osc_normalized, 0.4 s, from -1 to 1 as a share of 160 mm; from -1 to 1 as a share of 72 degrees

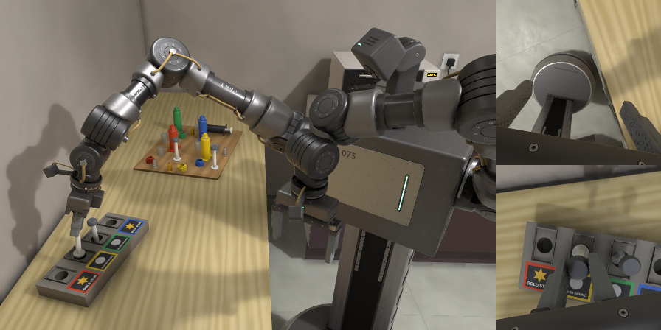R 569 -569 127, 24 -21 -95, -74 -67 -4, 25. L 384 -44 214, 0 0 -100, 0 -100 0, 110. Base. Camera 949 213 742, -71 -50 -49, -58 81 1

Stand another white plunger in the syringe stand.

[-0.020, 0.012, -0.060, 0.000, 0.000, 0.000, 1.00, 0.000, 0.000, 0.000, 0.000, 0.000, 0.000, -1.00, 0.000, 0.000, 0.000]
